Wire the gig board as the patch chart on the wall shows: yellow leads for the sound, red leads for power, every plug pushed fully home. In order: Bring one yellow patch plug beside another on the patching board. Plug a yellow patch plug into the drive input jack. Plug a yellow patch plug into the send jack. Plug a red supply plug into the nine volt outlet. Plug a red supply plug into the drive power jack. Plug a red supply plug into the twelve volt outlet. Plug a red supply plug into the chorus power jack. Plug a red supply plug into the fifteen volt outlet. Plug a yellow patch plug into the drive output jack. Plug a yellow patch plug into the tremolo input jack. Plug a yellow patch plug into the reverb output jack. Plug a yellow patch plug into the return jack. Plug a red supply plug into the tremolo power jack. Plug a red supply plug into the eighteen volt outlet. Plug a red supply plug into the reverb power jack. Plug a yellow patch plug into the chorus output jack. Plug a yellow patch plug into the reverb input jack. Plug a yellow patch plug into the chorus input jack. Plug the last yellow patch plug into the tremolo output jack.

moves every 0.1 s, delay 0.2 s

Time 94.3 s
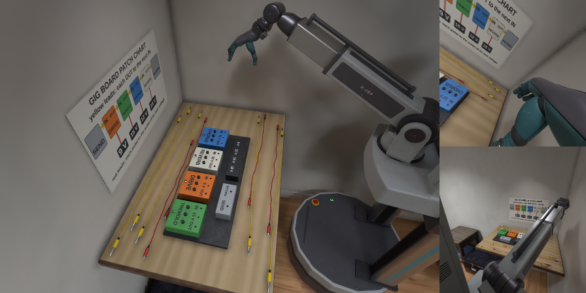C546 R520633515500600500405500532093t515490622i521603619m504605623r487605619l472601598e566592495

hold
Rm500499500
Ri498500500m500485501r500493502l500498501
Ri496500500m500461494r500464501l501481507
Ri495500500m501442477r501442485l504457503
Rm502448466r503439464l509439482
Rm502470470r504461461l509451468
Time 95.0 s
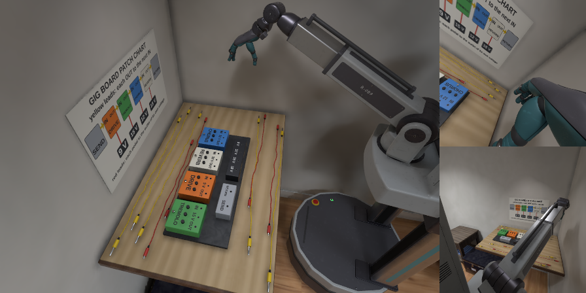C546 R520633515500600500405500532080t515490622i518603619m504567618r487571621l473582605e566592495

Ri499500500r503483472l507474470
Rm501497493
Rr500499495
R499498501l501499498
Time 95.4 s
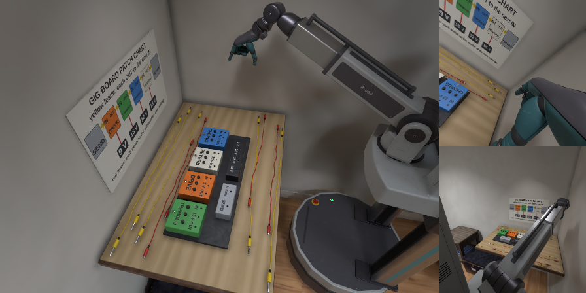C546 R520633515500600500405500532065t515490622i516603619m506537588r491532581l481533574e566592495

R499491501r500500498l501500498e499491500
R500483500e500482500
R500476500l501500499e500476500
R500473500e500473500
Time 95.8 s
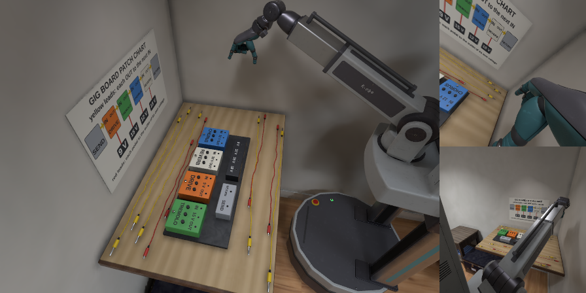C546 R520629515500600500405500532065t515490622i516603619m506536587r491532579l481533571e566588495

R499471501e499471500
R499474501e500474501
R500478501e500478500
R500485500e501484500
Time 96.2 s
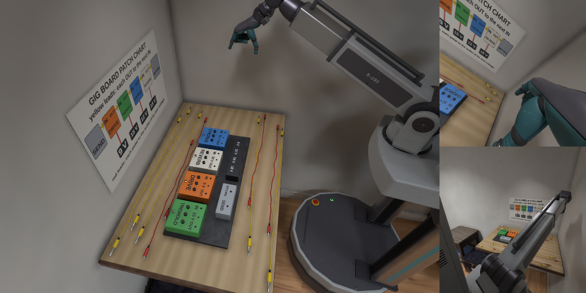C546 R520617515500600500405500532065t515490622i516603619m506536587r491532578l482532570e566576495

hold
hold
hold
R499499501
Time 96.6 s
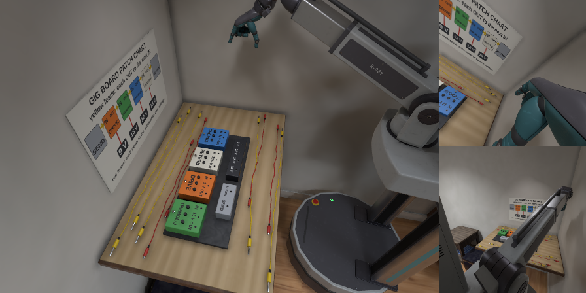C546 R520614515500600500405500532065t515490622i516603619m506536587r491532578l482532570e566572495

hold
R500501501t500502500i500499500
R503507501500501499500t500505500i500496501
R506515501501502498500t500509500i500493502
R510528501506506497500t500510500i499491503
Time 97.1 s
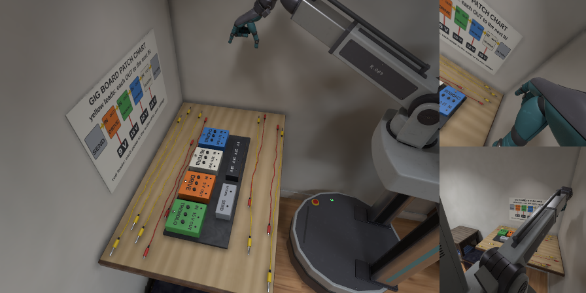C546 R520615515500600500406500533062t515492622i516602619m506536587r491532578l482532570e566573495

R511538500512509497500t500510499i499490501
R510537499513509497500t500511493i500489494
R508530499511506497500t500511487i500489488
R507527500509505497500t500509487i501490485
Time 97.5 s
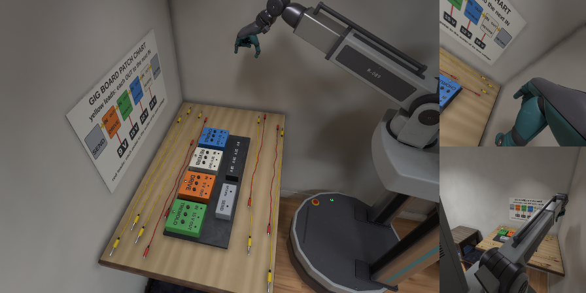C546 R525628515505599513409499542042t515505620i515589620m506536587r491532578l482532570e569585487

R507528500510504497500t501509490i501490489
R509537499513504497500t502509494i502490495
R512547499516504496500t502510496i502490498
R513553499518502495500t501510498i501494500
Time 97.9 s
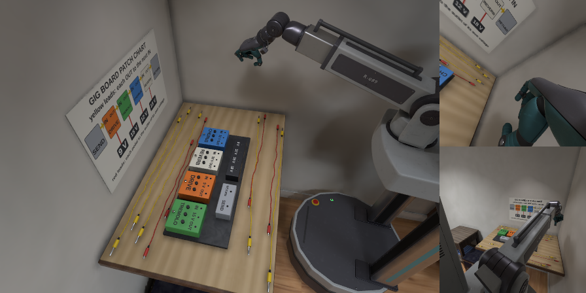C546 R529641516510596527412495548023t516518606i516576606m507536587r491532578l482532570e571598479

R513554500518500494500t500504499i500495500
R513554499518498494500t500503499i500497500
R513554499517496494500
R513554499516493493500t500502500
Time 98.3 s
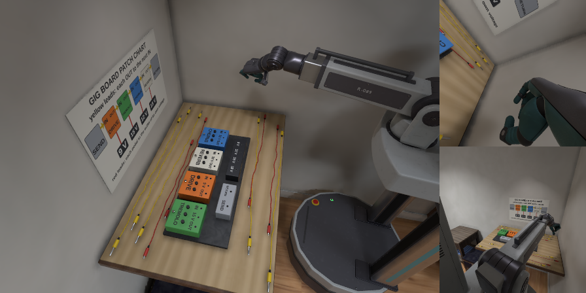C546 R535663516517585551412490547012t517526604i517569606m507536587r491532578l482532570e574621469

R513554500514491493500t500500499i501497499m500500499r500499499
R513554500512490493500t500499500i500500499m499500500r500500499
R513554501511489493500t500501500
R513552501509488492500i499501500m500500501
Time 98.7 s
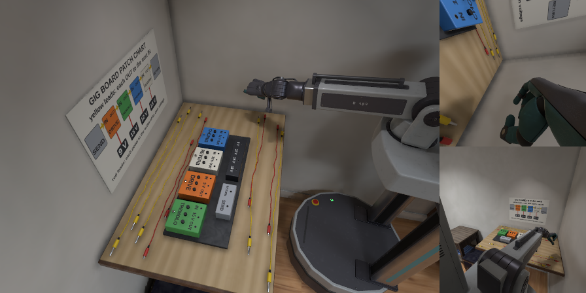C546 R541686516517570570406490533010t517527603i518567605m506536586r491531578l482532570e581645464

R512549501506488493500t500501500
R509540501503490494500
R507532501502493495500
R504523501500496497500
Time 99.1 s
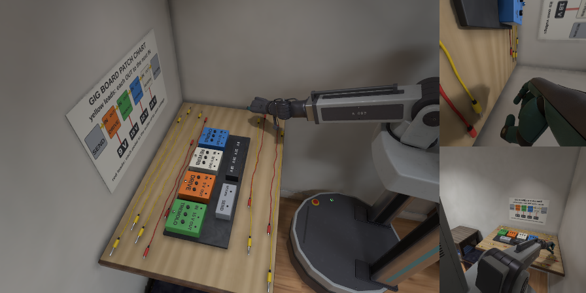C546 R545705517511560579401496516009t517528604i518568605m506536587r491532578l482532570e587662464

R502516501499499498500
R500508501
R500503500
hold
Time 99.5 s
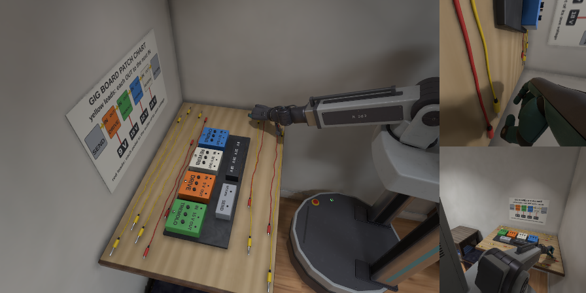C546 R547713517510560580401500513009t517528604i518568605m506536587r491532578l482532570e588668465

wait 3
R499501501
hold
R499500501
R499500501
hold
hold
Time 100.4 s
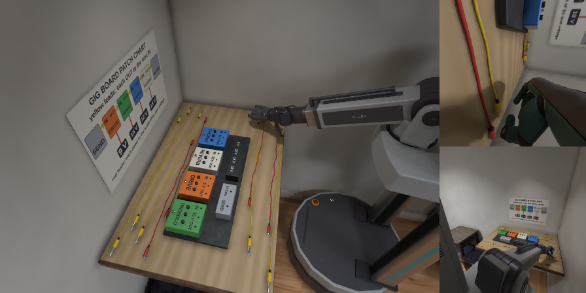C546 R547713517510560579401500513009t517528604i518568605m506536587r491532578l482532570e588668465

R500504500
R502511500
R502514499500499499500
R501511499
R500508500
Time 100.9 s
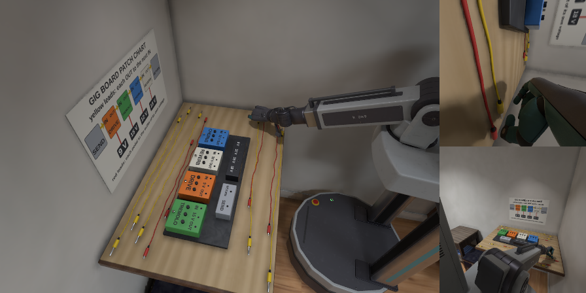C546 R547716517510560579401500513009t517528604i518568605m506536587r491532578l482532570e589671465

R499506500
R499505501
R499503501
R500502501
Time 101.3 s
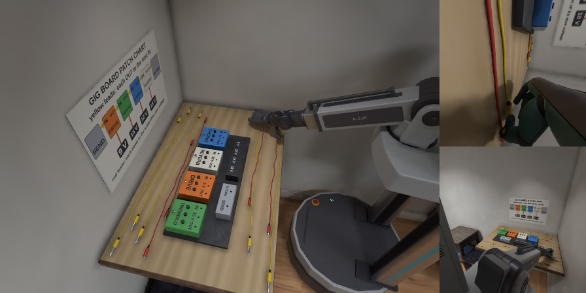C546 R547719516510560579401500512009t517528604i518568605m506536587r491532578l482532570e589673465

R500502500
Rt500503500i500497500
Rt500505500i500496500
R499501501i500495499
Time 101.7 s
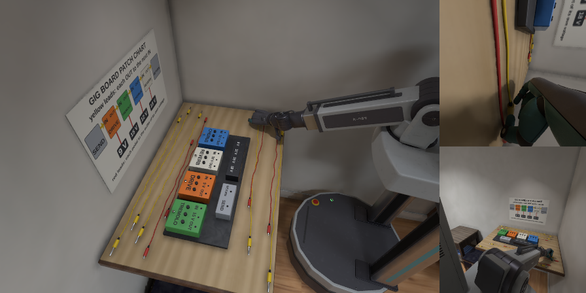C546 R547720516510560579401500512009t517528604i518568605m506536587r491532578l482532570e589674465

Ri501495499
Ri501495499
Rt501501500i501496499
Rt500502500i500496499
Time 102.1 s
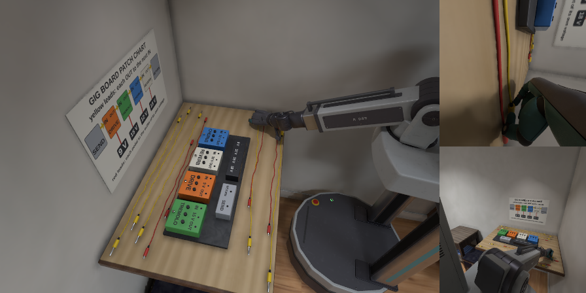C546 R547720517510560579401500512001t517533604i518562604m506536587r491532578l482532570e588674465

Rt500503500i500496499
Rt500502500i500500501
R500501500t501503498i501497498m500500498r500499499l501500499
R500502500t501507495i501493495m500498496r500499496l501499496
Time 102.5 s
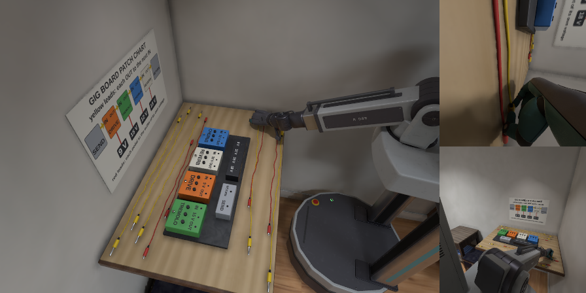C546 R547720517510560579401500512000t517534604i519558604m506536587r491532578l482532570e588674465

R499503501t501510494i502489493m500498496l502499496
R499502501t501511493m500498496r500499496l502499496
Ri502489494m500498496r500499496l502500496
Rm500498496r500499496l501499496
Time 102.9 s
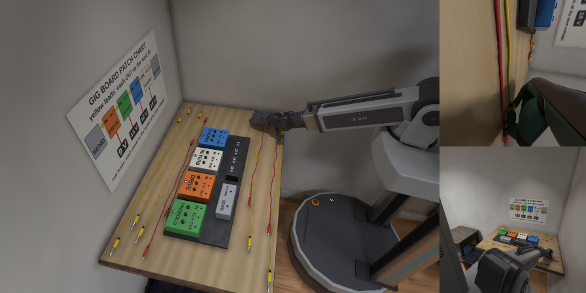C546 R547720517510560579401500513000t517535604i519558603m506535583r492531575l483531567e588674465

Rm500499496r500499496l501499496
Rt502510493m500499496r500499496l501499496
R500503501t503510493m500499496r500499496
Rm500499496r500499496l500500498
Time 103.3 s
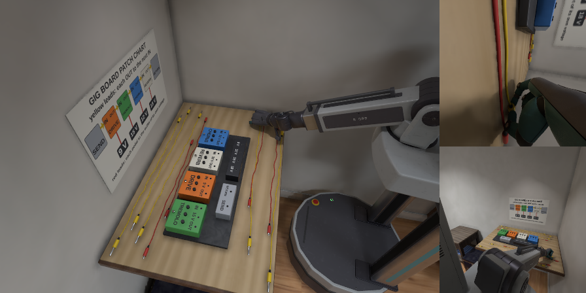C546 R547720516510560579401500513000t516536604i524558603m507533579r492529571l484530562e588674465

Rm500499496r500499496
hold
R499500500500500501500t504510493i498489493m500500497r500500496l500501499
R498494500
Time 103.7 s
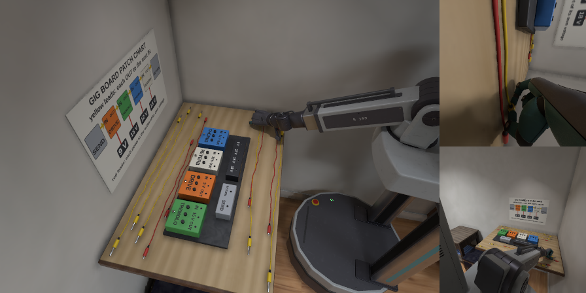C546 R547720516510560579401500513000t516537604i524558603m507531573r492528567l483530558e588674465

R494485497501499502500
R488476492501499503500i502490495m500501498r500501498
R482472483499501504500
R475471473496502504500
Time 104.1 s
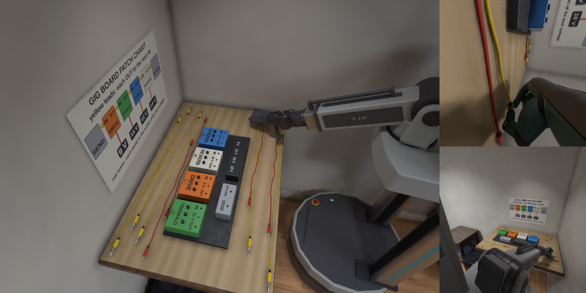C546 R545714515508560580401497512000t520536605i519557603m507532571r492528565l483531557e588670464

R470473465494503503500
R470477461492502502500
R472481458490501500500
R474484455488500499500t500514491i503488493l501500500
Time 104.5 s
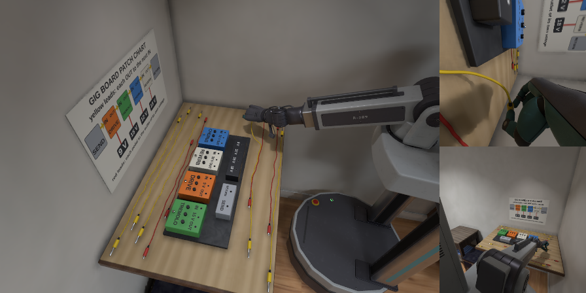C546 R534703501508566574402494516000t520536605i519557603m507532570r492529564l483531557e579659454

R475486453487500498500
R477488453485499497500
R478490453484498496500
R479491452484496496500
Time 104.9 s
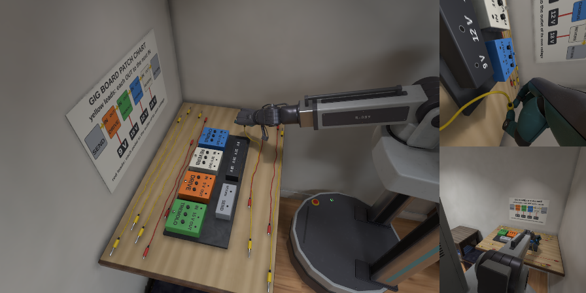C546 R524697480510578561401500517000t519536605i519557603m507532570r492529564l483531557e570648443

R480492451483495495500
R481492451482494494500
R483493457483494494500
R487495468486495495500
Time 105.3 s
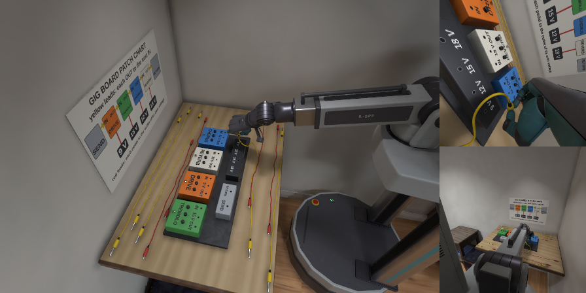C546 R516694458514590542401511509000t519536605i519557603m507532570r492529564l483531557e561640435

R491497476488496496500t500514489
R492498478490496496500
R492498478490495496500
R492498479490495496500
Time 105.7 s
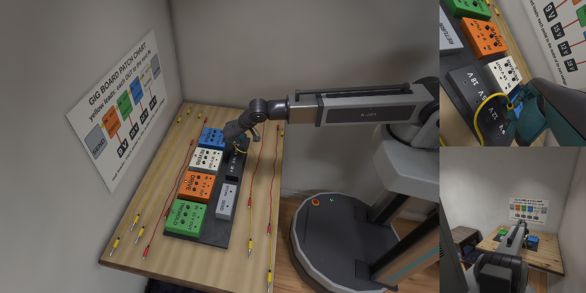C546 R511692445517595528402518500000t519536605i519557603m507532570r492529564l483531557e554635432

R493498480491496497500
R493498480491496497500
R493498480491495497500
R493498480491495497500
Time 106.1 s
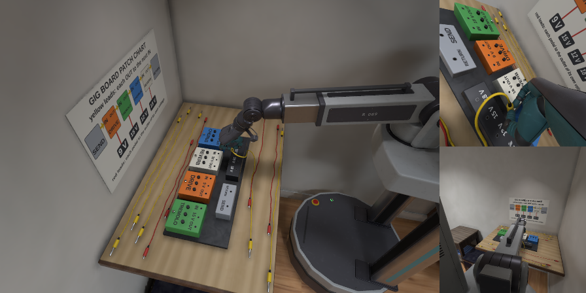C546 R509691435521596517403523490000t519536605i519557603m507532570r492529564l483531557e549633431

R494498481491495497500
R494498481491494497500
R494498481491494497500
R494498481491494497500
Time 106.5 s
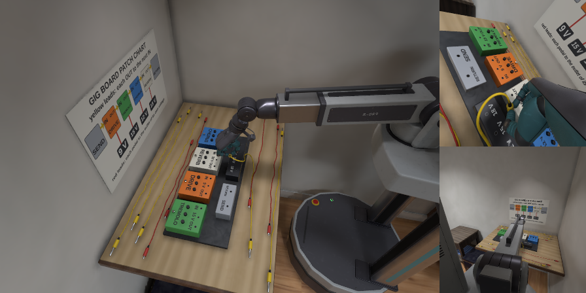C546 R506690426524597507405525480000t519536605i519557604m507532570r492529564l483531557e544632430

R495499481491495497500
R495499481491495497500
R496499482491494497500
R496498482491494498500
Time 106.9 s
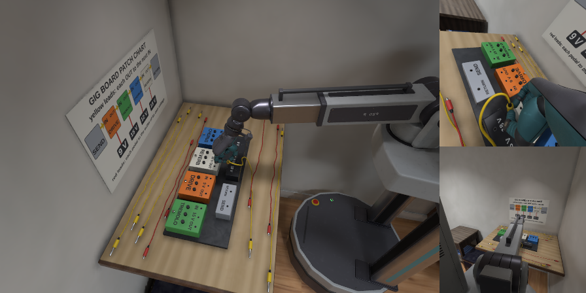C546 R504690416529596497409526469000t519536605i519557604m507532570r492529564l483531557e539632429

R496498483491494498500
R496499483491494498500
R497499483492494498500
R497499482492494498500
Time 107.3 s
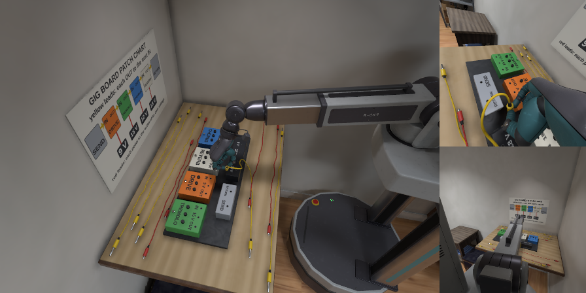C546 R503689408532594488413525457000t519536605i519557604m507532570r492529564l483531557e534633428

R498499482491494497500
R498499483491494498500
R498499483492494498500
R499500483492494498500
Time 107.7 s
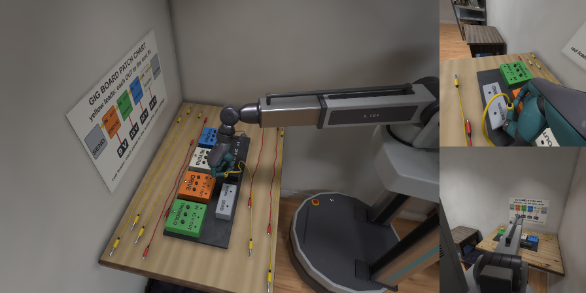C546 R502689400537591481418522447000t519536605i519557604m507532570r492529564l483531557e530635426

R499500483491495498500
R499499484491495499500
R501500480489493498500t499515489i502488494
R503502474486490497500
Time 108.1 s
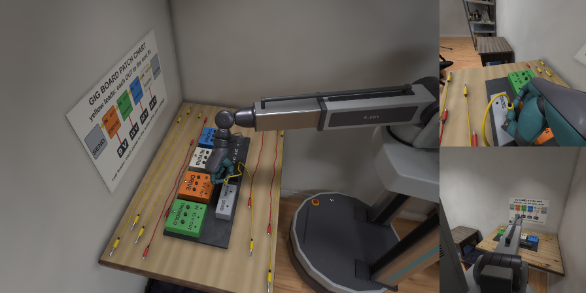C546 R502689392541587473423517438000t519536605i519557604m507532570r492529564l483531557e526638424

R504506472487490497500
R506511475491493497500
R506514482496496497500
R504515492499498497500t504514489i500488491
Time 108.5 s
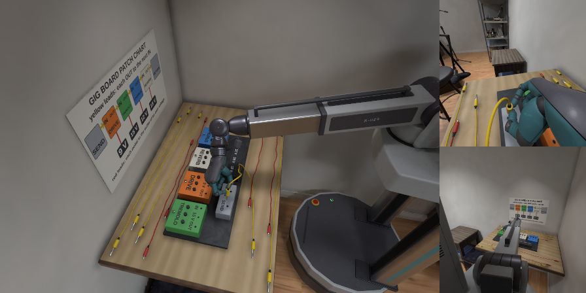C546 R504691380548580465433509427000t515537604i522557605m507533570r492529564l483531557e521645420

R501511498
hold
hold
hold
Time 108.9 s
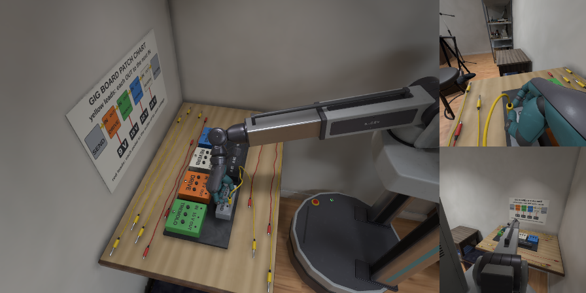C546 R505696378551579466434510425000t518537604i519557604m507533570r492529564l483531557e520650418

hold
hold
R500499501
hold
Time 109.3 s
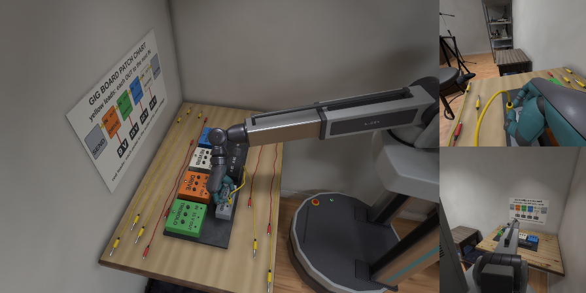C546 R505696378551579466434510426000t518537604i519557604m507533570r492529564l483531557e520650418

hold
hold
R499500502499500500500
R498500504498500502500
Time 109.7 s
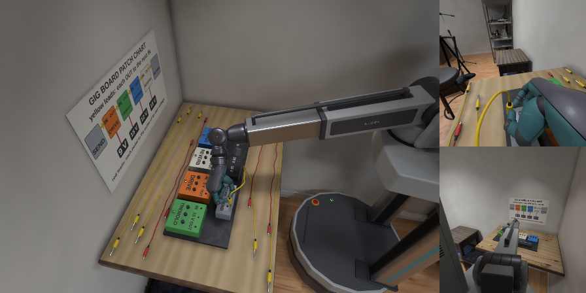C546 R505695378551579466434510426000t518537604i519557604m507533570r492529564l483531557e520650418

R497501505498500504500
R496501505498500504500
R496501505498500504500
R497501504498500503500
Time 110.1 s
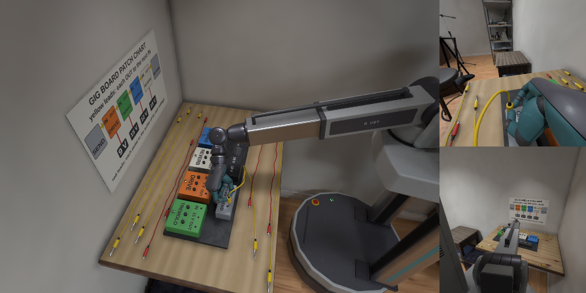C546 R504696379548580464434506425000t518537604i519557604m507533570r492529564l483531557e521651420

R499501502
R500502501
R500502501t501512491
R500503501
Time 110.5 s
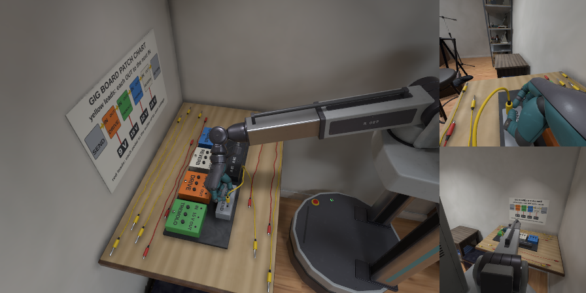C546 R503697379546580462434503425000t518538603i519558605m507533570r492529564l483531557e521652421

R500503501
R500504501
R500504501
R500505501
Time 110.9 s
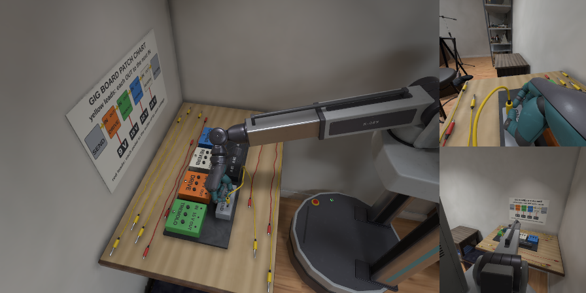C546 R503698380546580462434503425000t518538603i519558605m507533570r492529564l483531557e521653421

R500506501t500509497i502490494r499500498
Ri502491494
R500498501i502491494
Rt501510495i502490492r500500499
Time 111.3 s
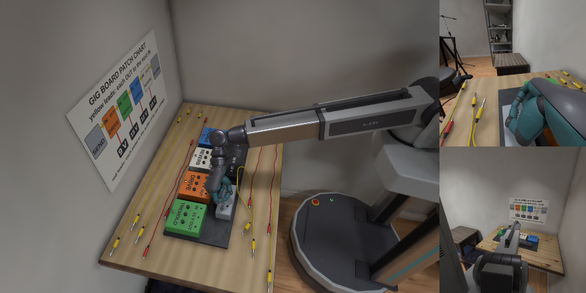C546 R503700380546581462434503425000t518543601i520552602m507533570r492529564l483531556e521655421

hold
hold
Rt502509495
Rt501506497i501493494m500499499r500500497l500500499
